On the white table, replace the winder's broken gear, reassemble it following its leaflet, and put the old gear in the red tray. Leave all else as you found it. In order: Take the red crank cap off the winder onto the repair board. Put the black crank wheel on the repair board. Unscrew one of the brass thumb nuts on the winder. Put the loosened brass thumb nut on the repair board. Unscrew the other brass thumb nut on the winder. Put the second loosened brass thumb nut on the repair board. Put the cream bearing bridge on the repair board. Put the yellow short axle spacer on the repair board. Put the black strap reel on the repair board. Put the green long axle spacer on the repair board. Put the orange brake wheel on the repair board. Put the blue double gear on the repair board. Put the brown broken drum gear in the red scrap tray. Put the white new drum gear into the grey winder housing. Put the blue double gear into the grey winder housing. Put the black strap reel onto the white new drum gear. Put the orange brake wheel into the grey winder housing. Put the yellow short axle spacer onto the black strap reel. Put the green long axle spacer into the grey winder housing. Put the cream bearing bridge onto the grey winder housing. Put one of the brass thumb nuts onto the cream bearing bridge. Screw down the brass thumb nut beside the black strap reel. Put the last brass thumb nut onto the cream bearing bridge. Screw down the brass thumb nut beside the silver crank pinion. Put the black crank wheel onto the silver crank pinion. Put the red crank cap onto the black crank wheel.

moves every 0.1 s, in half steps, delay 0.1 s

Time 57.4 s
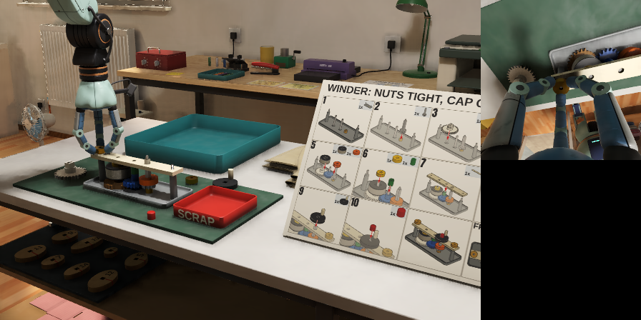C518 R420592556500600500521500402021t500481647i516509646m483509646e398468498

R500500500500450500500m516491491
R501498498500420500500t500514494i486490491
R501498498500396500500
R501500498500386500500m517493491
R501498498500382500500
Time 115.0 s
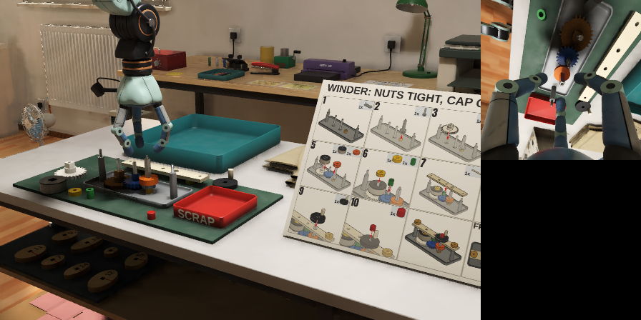C518 R447586537500600500567500574049t500467646i528516647m472516646e410464487

R502502501
hold
hold
R500510500
R500524500
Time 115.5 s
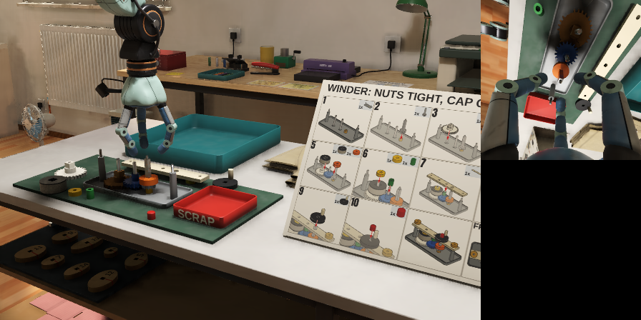C518 R449587537500600500568500573049t500467646i528516647m472516646e410464487

R500544500
R500556500
R500558500
R500548500
R500532500
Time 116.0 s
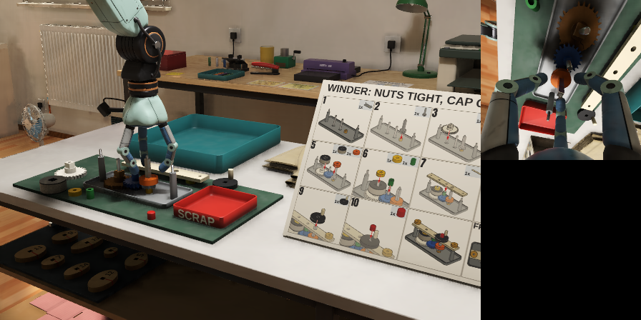C518 R449598537500600500568500573049t500467646i528516647m472516646e414471491

R500520500
R500510500
hold
hold
Rt500504500i496497500m504498500
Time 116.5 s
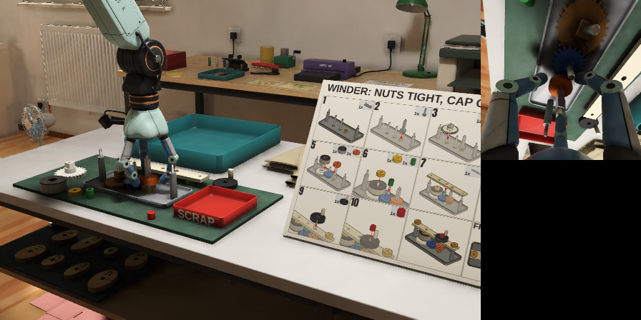C518 R449603537500600500568500573049t500467646i528516647m472516646e415474493

hold
Rt500504500i496497500m504498500
Rt500504500i496498500m504498500
Rt500504500i496498500m504498500
Rt500504500i496498500m504498500
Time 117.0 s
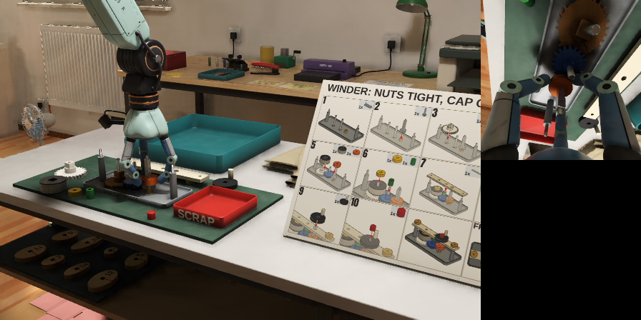C518 R449603537500600500568500573037t500473646i523513647m476513647e415473493

Rt500501500i498499499m502499499
Rt500504498i494497497m506497497
Rt500507497i489494495m510494495
Rt500508496i489494495m511494495
R500498500t500508497m510494496
R500490500
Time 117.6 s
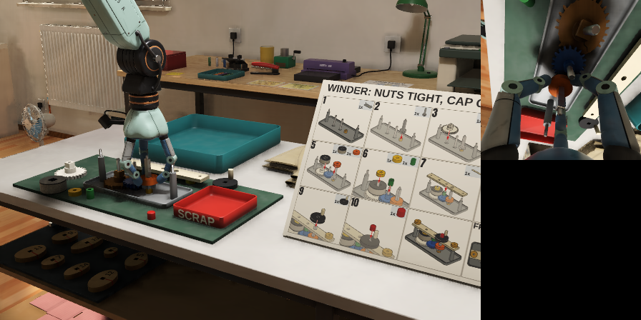C518 R449603537500600500568500573035t500474646i522512646m478513646e415473493

R500478500
R500464500
R500452500
R500446500
R500448500
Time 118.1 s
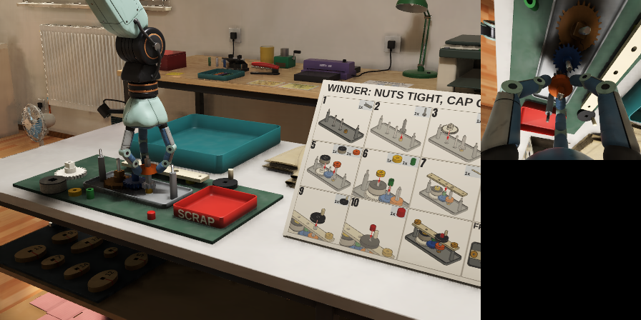C518 R449594537500600500568500573035t500474646i522512646m477513646e412467489

R500460500
R500474500
R500486500
hold
hold
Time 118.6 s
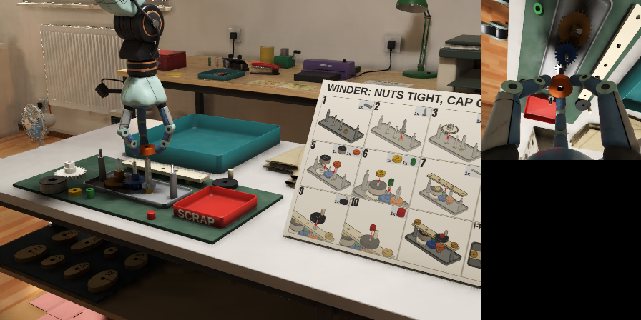C518 R449586537500600500568500573035t500474646i522512646m477513646e410464487

R498500489
R494500475
R488512451
R484530433
R482548426499500502500
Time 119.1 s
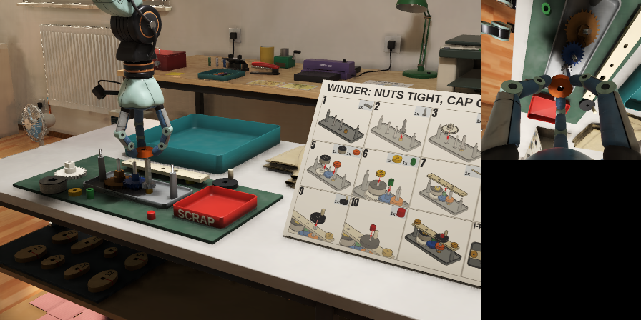C518 R447587531500600500568500573035t500474646i522512646m477513646e410462484

R484558433
R487564447
R491562467
R495554483
R498544493
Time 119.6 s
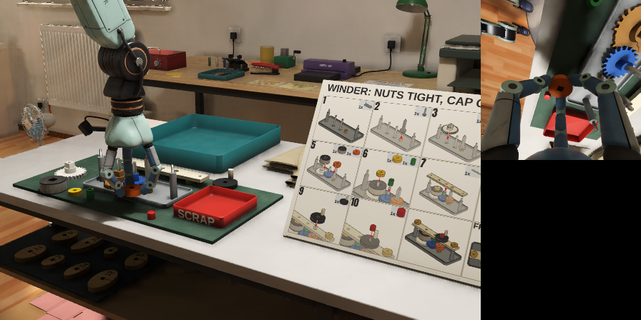C518 R444603516499600500568501573035t500474646i521512646m477513646e414465484

R499530497
R500518500
hold
hold
hold
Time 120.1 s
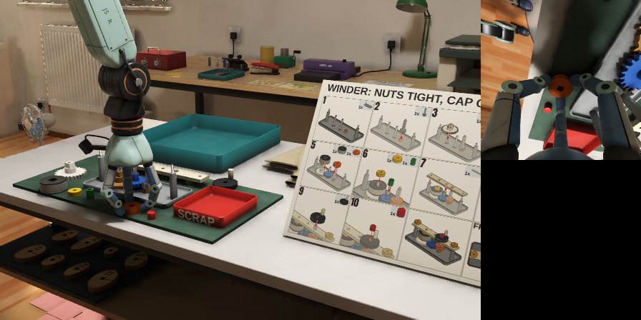C518 R443610515499600500568501573035t500474646i521512646m477513646e417470487

Rt500506498i493495497m508496497
Rt500502499i498498499m503499499
Rt500499500i501501500m499501500
Rt500497500i503502500m497502500
Rt500496500i503502500m496502500
hold
Rt500499500
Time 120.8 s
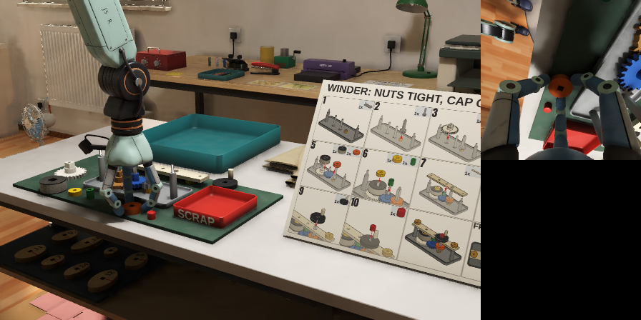C518 R443610515499600500568501573041t500471646i524513646m475514646e417470487

Ri501501500
R500498500
R500488500
R500474500t500499500i502501500
R499452504499494502500i502501500m499501500
R498432512500488500500t500504501i496498501m504498501
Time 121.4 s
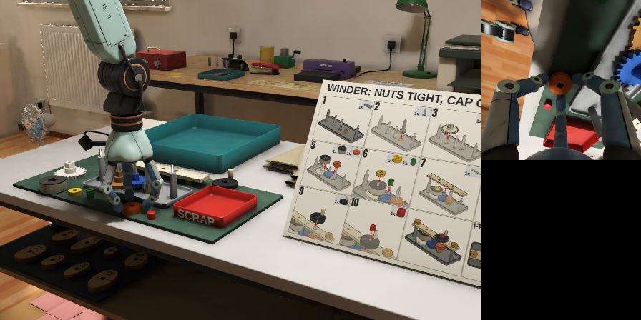C518 R443606515499600500568501574045t500469646i526515646m473515646e415466485

R497422533500484500500t500510501i491495501m509495501
R494428553500484500500t500510500
R495442575500482500500t500504499i495497498m505497498
R493462585500482500500t500503500i497498500m503498500
R493478580500484500500t500503499i495497498m505498498
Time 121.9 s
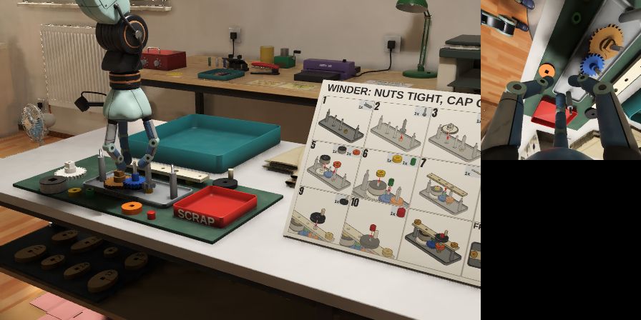C518 R442589526500600500557500582027t500479646i519511647m481511647e408460483

R494488570500486500500t500508497i490495496m509495496
R496500545501490498500t500501499i498499499m502499499
R497506527503494499500t500498502i503502502m497501502
R498504512t500496502
Rm497502502
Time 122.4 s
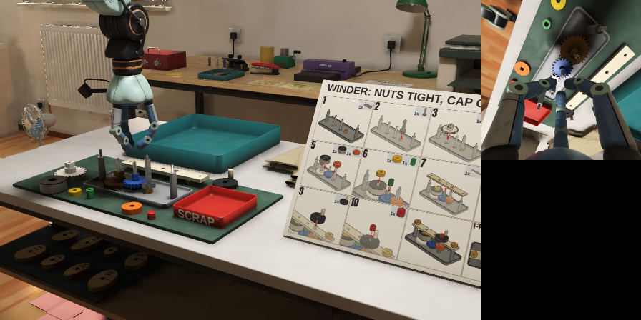C518 R441586541500600500547500588018t500482645i514508645m486508645e407464489

hold
hold
R500512500
R500524500
R501542498
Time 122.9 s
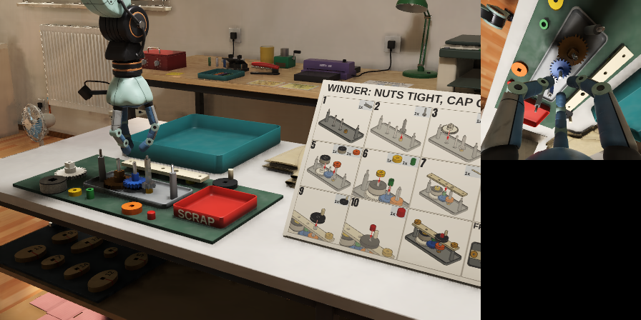C518 R441588542500600500547499588024t500480646i517510647m483510647e407464489

R503554499
R500556500
R500548500500500500500
R500532500
R500518500
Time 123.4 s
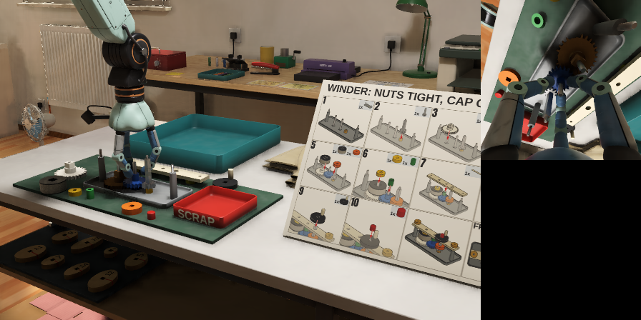C518 R441602542500600500547500588024t500480646i517510647m483510647e411472495

R500508500
hold
hold
Rt500504500i495497500m504497500
hold
Rt500504501i495497500m505497500
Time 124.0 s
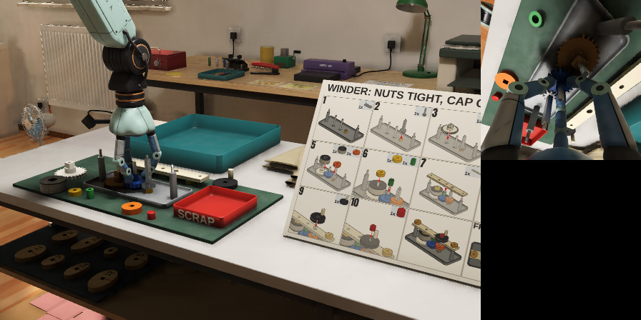C518 R441603542500600500547500588020t500482646i515509647m484509647e411473496

Rt500504501i495497500m505497500
Rt500505500i495497500m505498500
Rt500502499i498499499m502499499
Rt500505497i494496496m506497496
Rt500508496i490494493m510494494
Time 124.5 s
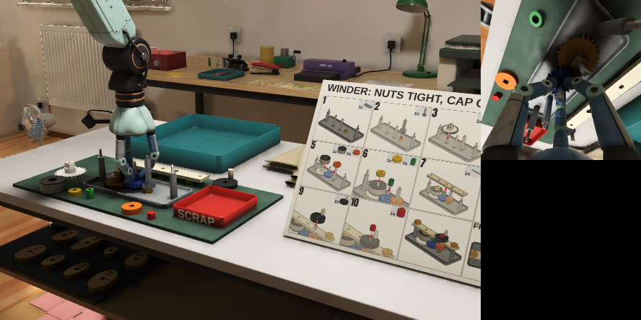C518 R441603542500600500547500588013t500485647i512507648m488507647e411473496

Rt500509495i487493492m512493493
Ri488493493m511494494
R500494500
R500486500
R500472500
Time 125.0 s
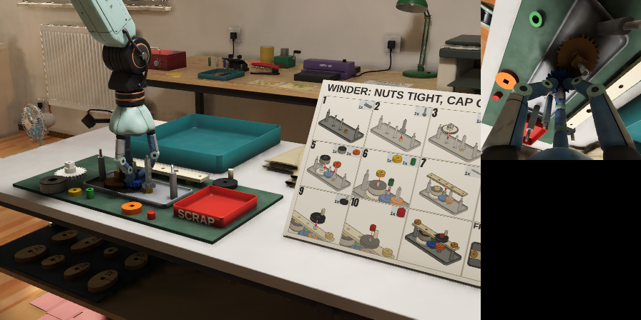C518 R441602542500600500547500588010t500486646i511506647m488506646e411473495

R500458500
R500448500
R500446500
R500456500
R500468500
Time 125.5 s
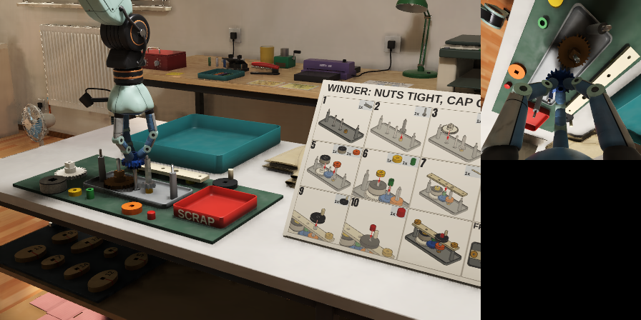C518 R441590542500600500547499588010t500486646i511506647m488506646e408466491

R500480500
hold
hold
hold
R493500489t500508497m512495494
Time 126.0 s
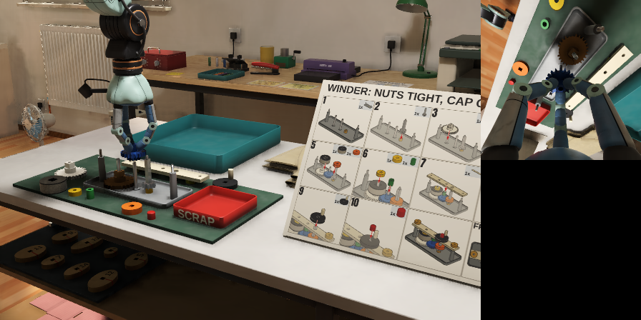C518 R441587542500600500547500588010t500486646i511506647m488506646e407464489

R483504475
R471520456
R462540440
R461552437502500501500
R468554448
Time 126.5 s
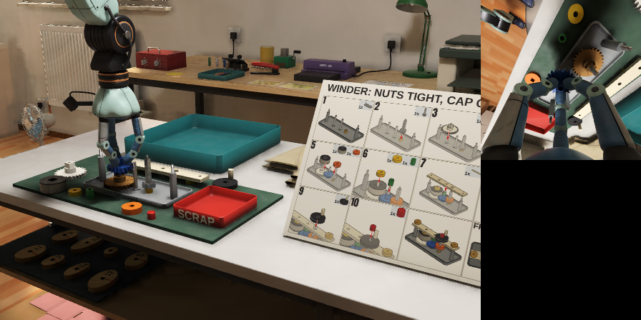C518 R433594530500600501547499588010t500486647i511506647m489506646e405461486

R479554465
R488548481
R494534492
R499520497
R500510500
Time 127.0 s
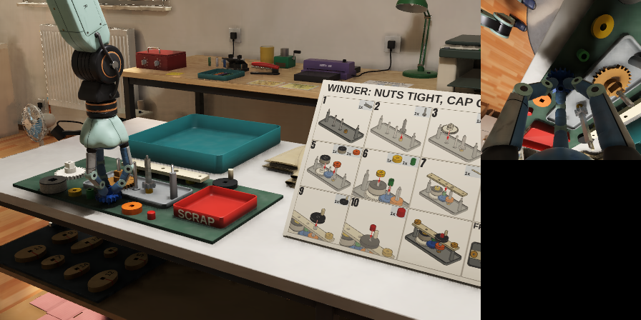C518 R430605525500600501547499588010t500486647i511506647m489506646e408465489

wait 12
Rt500506497i492496496m508497496
Rt500502499i497499499m502499499
Rt500499500i501501500m499501500
Rt500496500i503501500m497502500
Rt500495500i505503500m496503500
Rt500494500i506503500m495503500
Rt500497500i504502500m497502500
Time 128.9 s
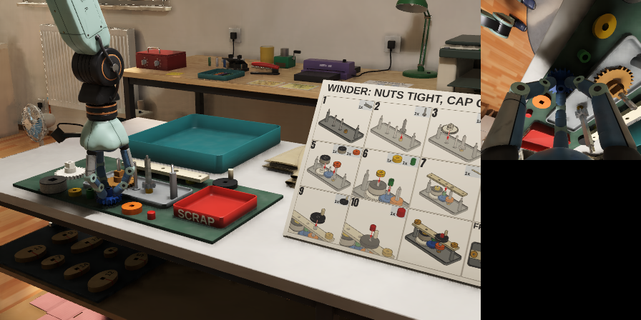C518 R430605525500600501547499588019t500482647i515508647m485509647e408466490

hold
R500498500
R500486500
R501472503
R502458513500502500500
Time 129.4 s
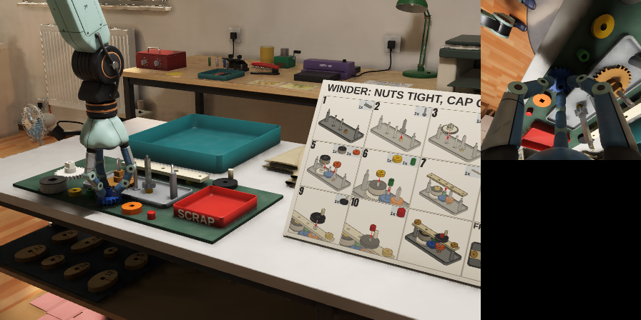C518 R430602525500600501547499588024t500479647i518510647m483510647e407464489

R500454530500504500500t500494500i505503500m494503500
R502456560498506499500
R502460584498508499500m495503500
R503468586498508499500
R502478571500508500500
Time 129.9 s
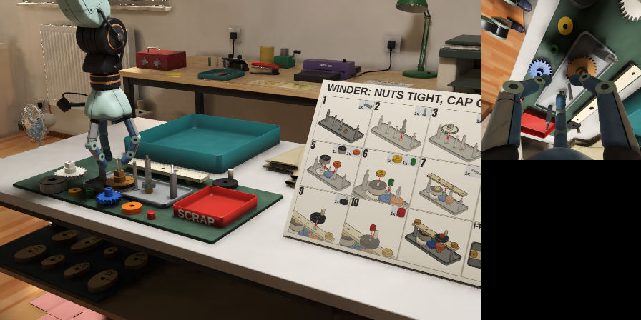C518 R431592539500600500552499586036t500474647i522513647m478513647e403462489

R502486547
R502490530500502500500
hold
hold
R500500500
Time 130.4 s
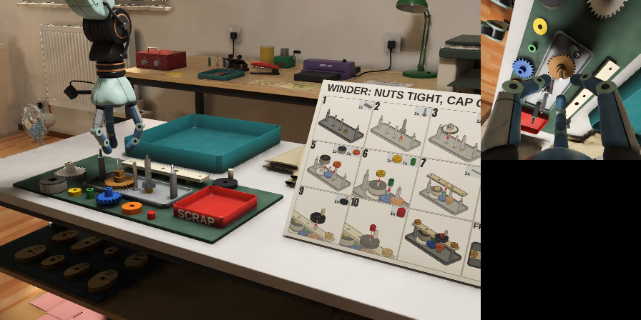C518 R431589548501600500554500584037t500473647i523513647m477513647e403465493

hold
R500502500
R500512500
R500526500
R500546500
R500560500
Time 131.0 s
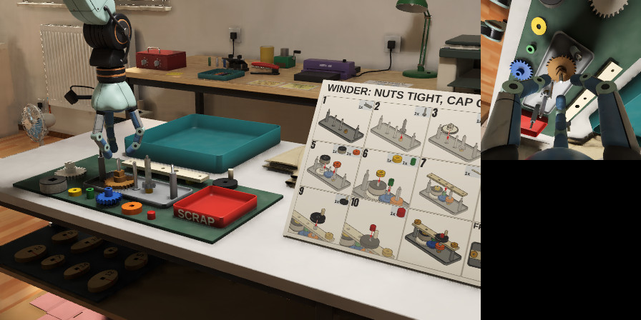C518 R431593548500600500554500584037t500473647i523513647m477513647e403467494

R500558500
R500548500
R500532500502502501500
R500520500
R500508500500500500500
